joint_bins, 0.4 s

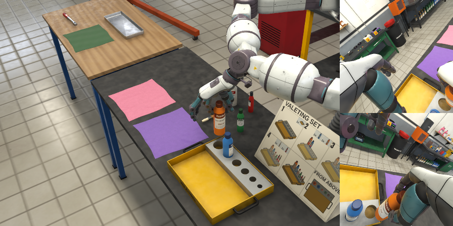R joints 98 13 -96 95 51 -86 95, 708 145 219, 0 1 -100, 98 -17 0, 41, tips 21 24 153, 30 88 155, 5 84 154. L joints 105 57 -90 100 69 -68 48, 758 289 334, -4 -1 -100, -100 1 4, 119, tips 22 14 152, 30 -130 154, 6 -130 154. Torso joints 555. Base. Camera 948 1449 1288, -2 -78 -63, -99 10 -9

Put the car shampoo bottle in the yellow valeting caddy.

128 128 128 128 128 128 128 57 128 128 128 128 128 128 128 128 128 128 128 128 128 128 128 128 255 128 128 128 128 128 128 128 128 128 128 135 145 121
